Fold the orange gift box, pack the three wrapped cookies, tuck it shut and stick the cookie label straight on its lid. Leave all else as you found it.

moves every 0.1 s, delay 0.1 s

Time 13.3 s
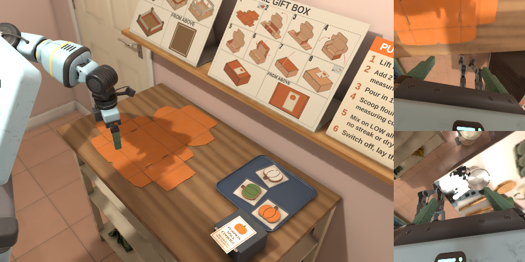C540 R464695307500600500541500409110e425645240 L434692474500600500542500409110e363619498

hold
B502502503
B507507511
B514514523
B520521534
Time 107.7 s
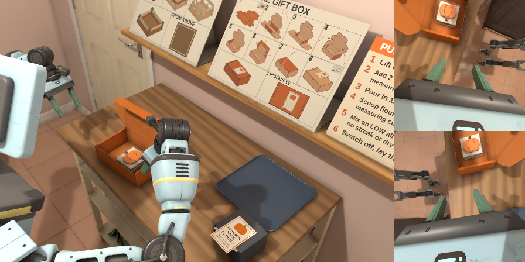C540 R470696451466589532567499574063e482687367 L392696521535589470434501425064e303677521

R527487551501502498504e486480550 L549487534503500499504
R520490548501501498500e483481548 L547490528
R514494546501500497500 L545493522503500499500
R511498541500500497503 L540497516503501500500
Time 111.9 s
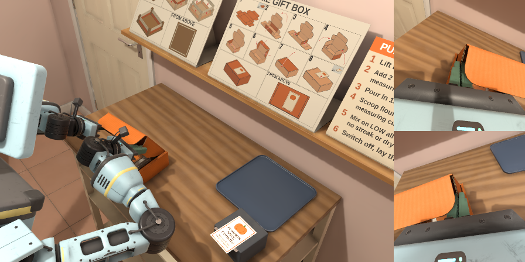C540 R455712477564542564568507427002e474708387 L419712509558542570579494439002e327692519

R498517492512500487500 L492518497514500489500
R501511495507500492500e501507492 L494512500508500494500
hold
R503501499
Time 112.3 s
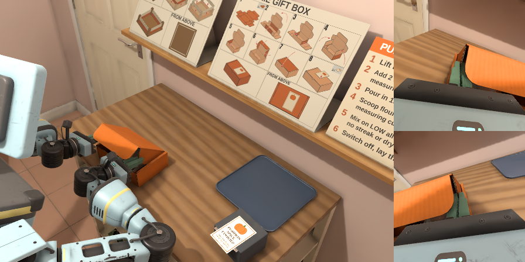C540 R453717474567521571571507430002e474712384 L417717507564521574576494436002e325698519

R503501499500502500500 L498502503
hold
hold
L498502501501500501500
L497501498503502504512e497494502
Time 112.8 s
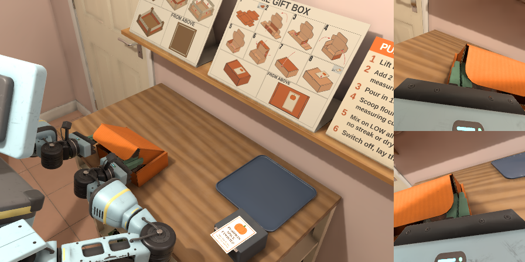C540 R453717474567521571571507430002e474712384 L417717507564520574576495435002e325698519

L490499492502503504500
L482496486499502502500
L477495495488502502500e475493505
L476496509475503503496e452488508
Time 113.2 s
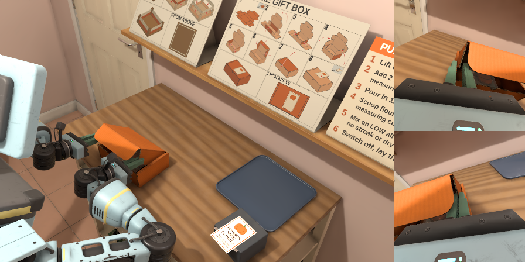C540 R454717474568521570570507429002e474712384 L410716504566527570574495432014e320695521

L484498515469504506500e452493505
L496501512469506511500e467495502
L505501509471508515500
L507501508471509516496
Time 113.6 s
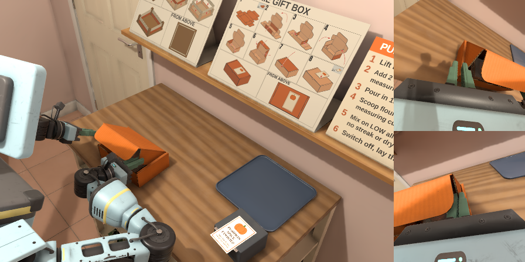C540 R454717474568521570570507429002e474712384 L407716509563563545571476434010e305691522

L507503507470509516500
L509504506470509516495
L514508504472510517500
L519514501474511518500
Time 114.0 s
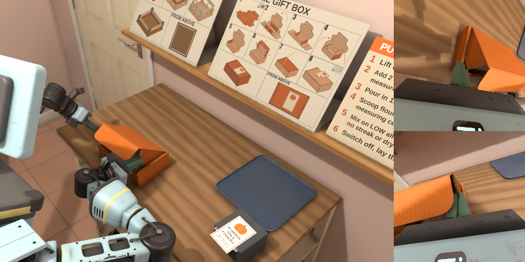C540 R454717474568521570570507429002e474712384 L411718512548588504569465437000e311689522

L518519499480510514500
L511520499488506508500
R500500498499499499500 L504519501495502504500
R499500496497496497512 L501516501
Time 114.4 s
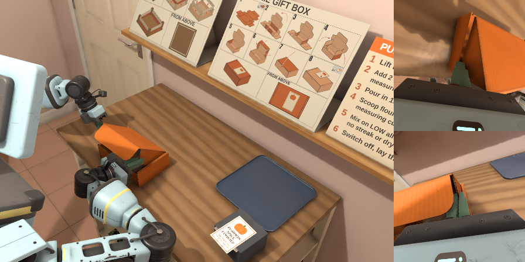C540 R454717473568521570571505430002e474712383 L416726512533592481569463438000e323692520

R494497488496495497500 L500511500
R488494479497497501500
R496491476494497507500
R510488477488494514500e515478467
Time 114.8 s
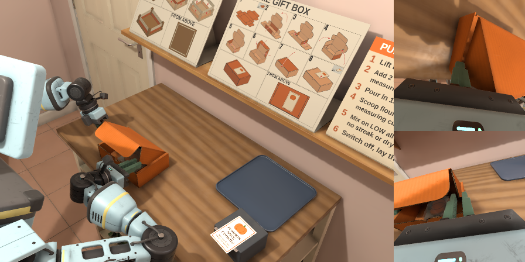C540 R451715466563527572575502434014e477710378 L416727512534592481568462438000e322693520

R515481483480487510503
R509473492471479499500
R503469500466473490509
R499468504463470486500
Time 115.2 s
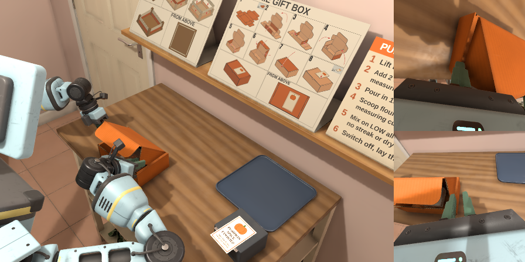C540 R455705462544556570589481459026e482692367 L416727512534592481568462438000e322693520

R492473511464469484508
R477483524470468483500
R464494537475468482507e480470553 Le501501500
R457500544478468481500e473474558
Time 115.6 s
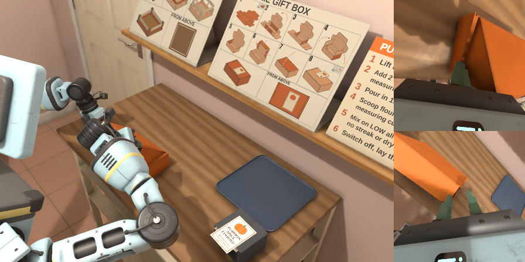C540 R447697471532576556585451518041e477676383 L416727512534592481568462438000e322693520

R458501543482471483509e470478553
R467501533487478487500e474486540
R481501520493486492500
R493501509497494496500
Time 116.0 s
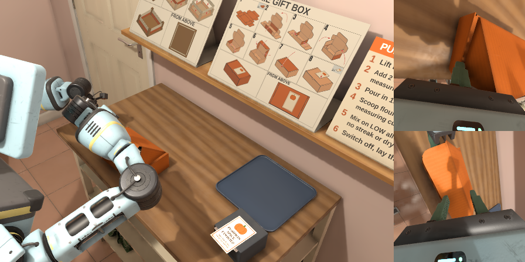C540 R432697485530581550562444554050e466670401 L416727512534592481568462438000e322693520

hold
R500500500
hold
L500508499
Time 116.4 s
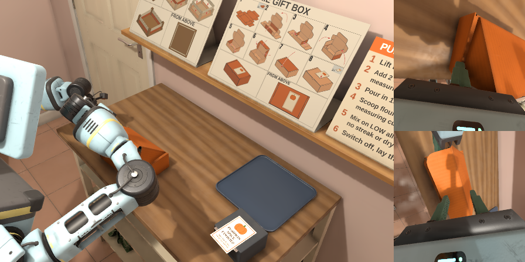C540 R432697485531581550561443555050e465670401 L416727512535592481568462438000e322693520

L500510500
L500511500
hold
R501501501
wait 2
R502507503
R502514505
R502519506
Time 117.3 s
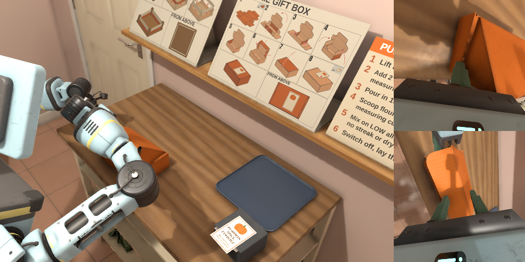C540 R432700486531581550561443555050e466671402 L416727512535592481568462438000e322693520

R502520506
R505519508
R508518510
R508518510
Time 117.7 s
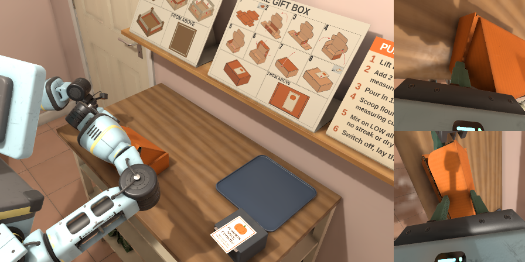C540 R434707489531581550561443555050e466676403 L416727512535592481568461438000e322693520

R505520507500500500491
R502521502
R499521498500500500491
R498521496500500501497e503506497
